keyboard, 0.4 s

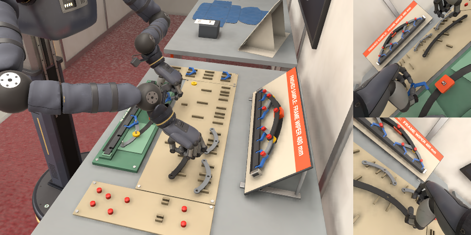R 40 610 663, 1 100 -1, 97 -1 -24, 13, tips 17 27 106, 17 67 108, 6 44 74, -10 40 66, -22 39 59. L -14 608 971, 1 100 -1, -91 1 41, 4, tips 17 -33 107, 18 -59 108, 7 -45 63, -10 -44 56, -22 -42 51. Camera 658, 1 58 81, 100 -2 0

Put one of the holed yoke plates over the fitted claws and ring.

R> d52 f15 s41 i1 L> a61 f1 s93 x4
